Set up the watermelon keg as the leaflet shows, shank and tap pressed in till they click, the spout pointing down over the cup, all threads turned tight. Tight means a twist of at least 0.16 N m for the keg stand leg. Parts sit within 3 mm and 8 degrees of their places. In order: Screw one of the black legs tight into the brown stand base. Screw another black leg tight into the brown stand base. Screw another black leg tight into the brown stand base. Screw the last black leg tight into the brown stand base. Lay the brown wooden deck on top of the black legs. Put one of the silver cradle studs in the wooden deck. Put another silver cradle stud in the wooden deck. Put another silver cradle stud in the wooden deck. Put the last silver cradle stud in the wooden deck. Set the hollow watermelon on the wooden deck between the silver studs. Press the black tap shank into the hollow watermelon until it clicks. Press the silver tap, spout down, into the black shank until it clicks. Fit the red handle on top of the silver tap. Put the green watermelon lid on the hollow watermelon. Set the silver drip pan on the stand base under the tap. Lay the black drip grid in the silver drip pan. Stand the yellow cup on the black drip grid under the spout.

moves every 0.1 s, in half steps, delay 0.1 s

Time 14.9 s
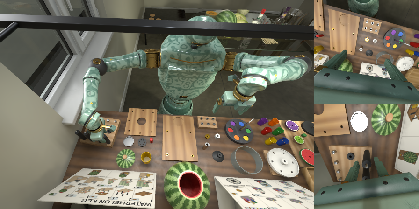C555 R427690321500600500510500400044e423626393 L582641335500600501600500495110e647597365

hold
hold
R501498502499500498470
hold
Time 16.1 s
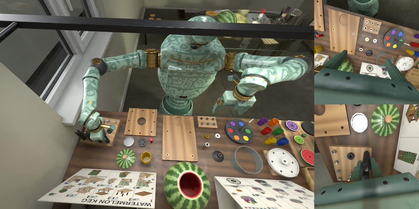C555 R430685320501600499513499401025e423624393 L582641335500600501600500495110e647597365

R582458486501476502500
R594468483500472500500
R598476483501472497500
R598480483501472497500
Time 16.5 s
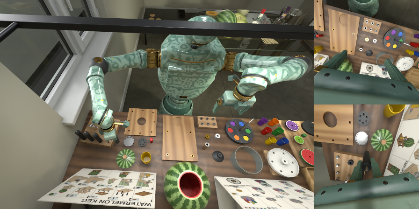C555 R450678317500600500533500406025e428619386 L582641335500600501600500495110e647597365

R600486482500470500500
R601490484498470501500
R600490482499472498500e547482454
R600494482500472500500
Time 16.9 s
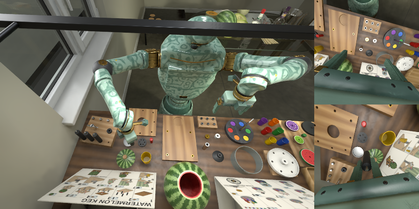C555 R470675314500600500551500414025e434617379 L582641335500600501600500495110e647597365

R600498482500470500500
R600502482499470498500
R600506482499472498500
R599510485500472500500
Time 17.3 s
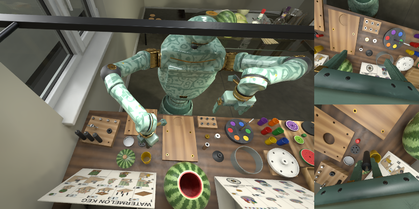C555 R495676309500600501571500429025e451614366 L582641335500600501600500495110e647597365

R594512485498472501500
R587514484497474499500
R565510488499480498500
R543506493500488500500
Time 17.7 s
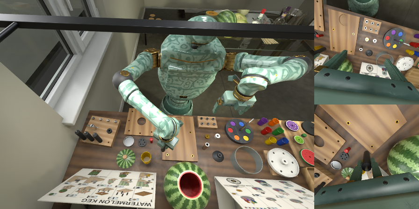C555 R514679306500600501583500444025e464616359 L582641334500600501600500495110e647597365

R521502497500494500500
hold
hold
hold
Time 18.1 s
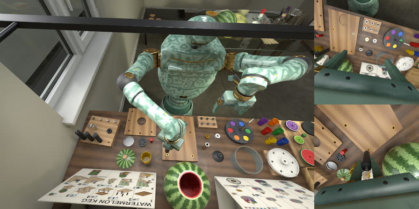C555 R517680306500600501585500447025e467616358 L582641335500600501600500495110e647597365

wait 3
R499498503
hold
R498498501
hold
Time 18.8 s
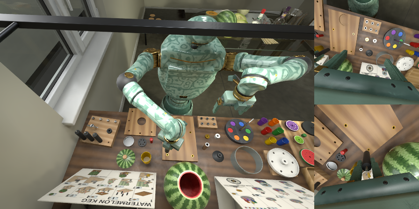C555 R517680306500600501585500447025e466616358 L582641335500600501600500495110e647597365

hold
R504512498499500498500
R506528495
R506542495
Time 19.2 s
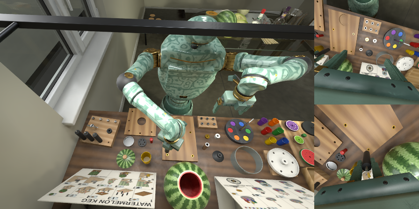C555 R517682305501600500584500447025e467618357 L582641335500600501600500495110e647597365

R505548496499502498500
R504538498
R500522500
R501514502
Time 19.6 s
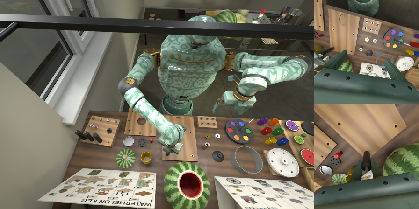C555 R518691304502600500584499446025e467623356 L582641334500600501600500495110e647597365

R501512502
R501510502
R501508502
hold
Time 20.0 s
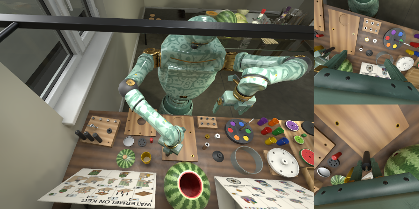C555 R518694304501600500584499446025e467624356 L582641334500600501600500495110e647597365

hold
hold
R501502502500542500500
R501502502500586500500
R501502502500600500500
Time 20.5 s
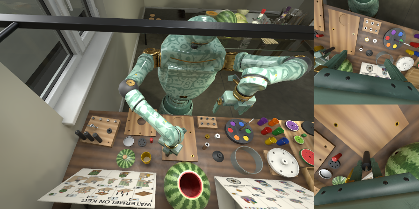C555 R518694304501600500570499428025e467625355 L582641335500600501600500495110e647597365

R499502503500602500500
R499502503500602500500
R499502503500602500500
R499502503500604500500
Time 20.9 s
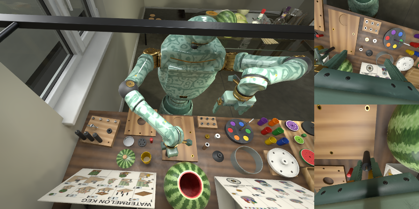C555 R518694304501600500500500400025e467627355 L582641335500600501600500495110e647597365

R500502504500604500500
R500502504500602500500
R500502504500602500500
R500502504500602500500
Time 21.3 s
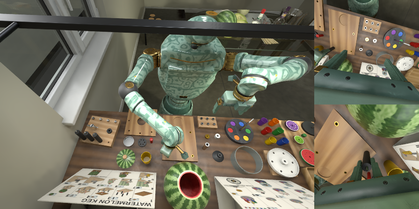C555 R518694304501600500429501429025e466628355 L582641334500600501600500495110e647597365

R500502504500602500500
R503500505500602500500
R503500505500602500500
R503500505500602500500
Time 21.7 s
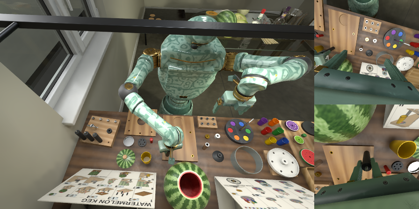C555 R518694304501600500400501499025e466631355 L582641334500600501600500495110e647597365

R503500505500604500500
R503500505500602500500
R504500505500602500500
R504500505500602500500
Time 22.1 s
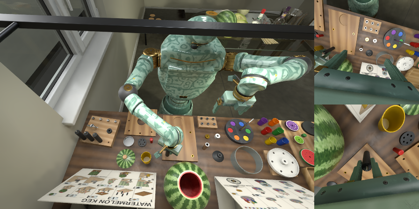C555 R518694304501600500429501570025e465633355 L582641334500600501600500495110e647597365

R504500505500602500500
R504500505500602500500
R504500505500602500500
R506500504500602500500
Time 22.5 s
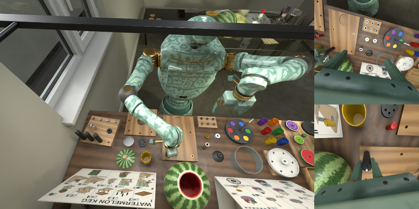C555 R517694304501600500499500600025e465636355 L582641335500600501600500495110e647597365

R505500502500602500500
R505500502500602500500
R503500503500596500500
R503500503500558500500
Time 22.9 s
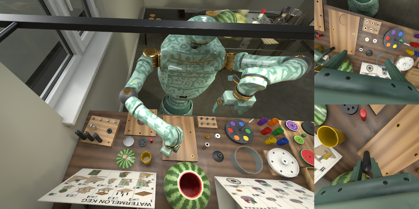C555 R518694304501600501562499578025e465639355 L582641335500600501600500495110e647597365

R503500503500520500500
hold
hold
R501498502
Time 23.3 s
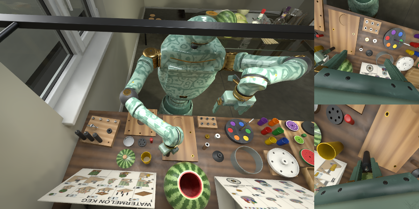C555 R518694304501600501580499559025e465640355 L582641335500600501600500495110e647597365

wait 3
R501498502500500500510
hold
R500498500500498500500
R500500500500462500500
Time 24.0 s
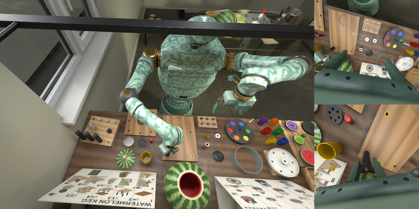C555 R518694304501600501580499560035e465640355 L582641335500600501600500495110e647597365

R503500501500420500500
R503500503500398500500
R501498502500394500500
R499498503500394500500
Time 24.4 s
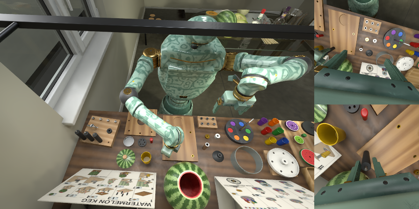C555 R518694304501600501532499595035e465637355 L582641335500600501600500495110e647597365

R498498501500394500500
R498500501500394500500
R500498500500394500500
R501498502500392500500
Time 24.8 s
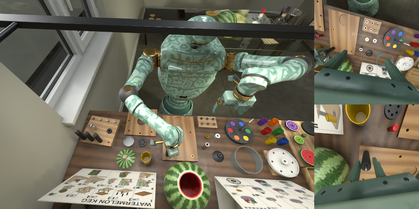C555 R518694304501600501452500588035e466633355 L582641335500600501600500495110e647597365

R501498502500392500500
R500498500500394500500
R498500501500394500500
R498500501500394500500
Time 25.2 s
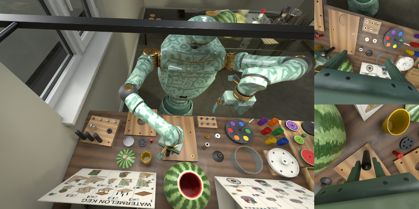C555 R518694304501600500403501524035e466630355 L582641335500600501600500495110e647597365

R499498503500394500500
R501498502500394500500
R500498500500394500500
R500500500502394499500
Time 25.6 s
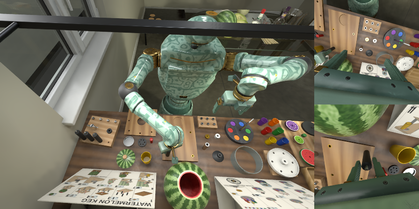C555 R518694304501600500416501446035e466628355 L582641335500600501600500495110e647597365

R501498502502394499500
R499498503500394500500
R500498500499392498500
R500500500499392498500
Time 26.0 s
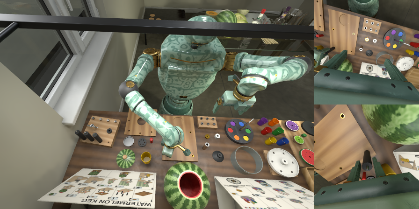C555 R518694304501600500483501401035e467626355 L582641335500600501600500495110e647597365

R499500503500396500500
R498498501500432500500
R500498500500474500500
hold
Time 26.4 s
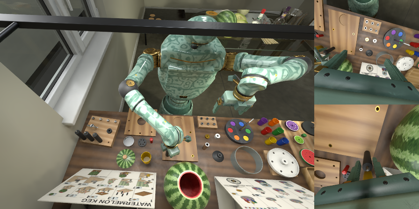C555 R518694304502600500543499410035e467625355 L582641335500600501600500495110e647597365

R501498502500500500479
hold
hold
hold
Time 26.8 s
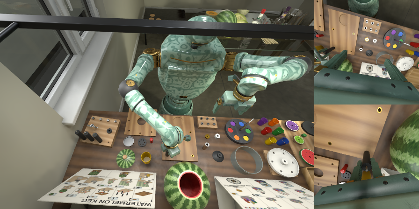C555 R518694304502600500544499410025e467625355 L582641334500600501600500495110e647597365

R501498502500504500500
R501498502500536500500
R501498502500576500500
R501498502500596500500
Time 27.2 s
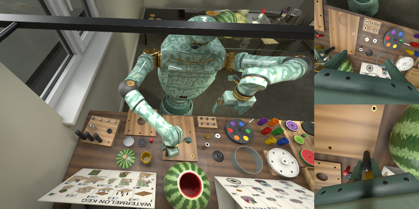C555 R518694304502600500516500401025e467625355 L582641334500600501600500495110e647597365

R501498502500600500500
R501498502500600500500
R501498502500600500500
R502498504500600500500
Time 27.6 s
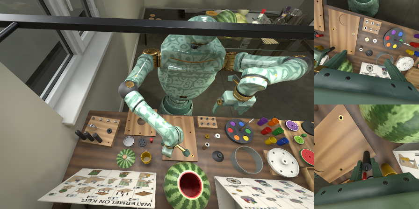C555 R518694304501600500443501418025e467627355 L582641334500600501600500495110e647597365

R502498504500600500500
R502498504500600500500
R502498504500602500500
R502498504500602500500
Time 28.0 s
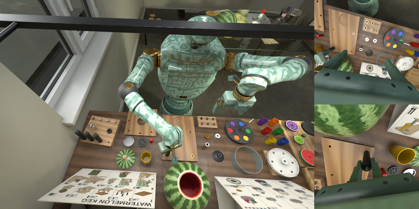C555 R518694304501600500402501482025e466629355 L582641334500600501600500495110e647597365

R502498504500600500500
R502498504500600500500
R503496503500600500500
R503496503500600500500
